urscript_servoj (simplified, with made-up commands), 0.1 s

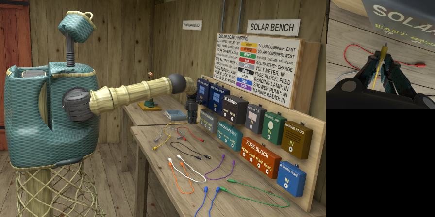R joints 102 -2 64 61 108 71 -118, 892 191 90, 11 -1 -99, -7 -100 0, 13. Torso joints 654. Base. Camera -95 -1675 726, 36 90 -26, 93 -36 5
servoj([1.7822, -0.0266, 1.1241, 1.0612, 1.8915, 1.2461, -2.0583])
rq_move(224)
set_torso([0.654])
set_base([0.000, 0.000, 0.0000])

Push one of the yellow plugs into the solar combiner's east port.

servoj([1.7699, -0.0425, 1.1271, 1.0081, 1.8918, 1.2547, -2.0897])
rq_move(254)
set_base([0.000, 0.000, 0.0001])
